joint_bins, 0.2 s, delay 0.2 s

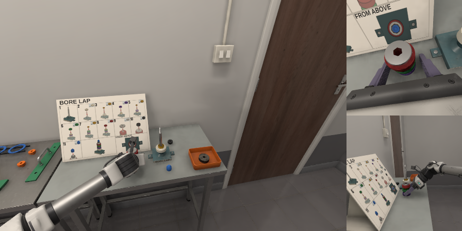R joints -72 85 95 126 141 62 -66, 795 56 22, 76 -1 -65, -1 -100 0, 70. Torso joints 535. Base. Camera 259 -20 552, 85 -19 -50, -22 -98 0

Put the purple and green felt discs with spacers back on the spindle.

128 128 128 128 128 128 128 71 128 128 128 128
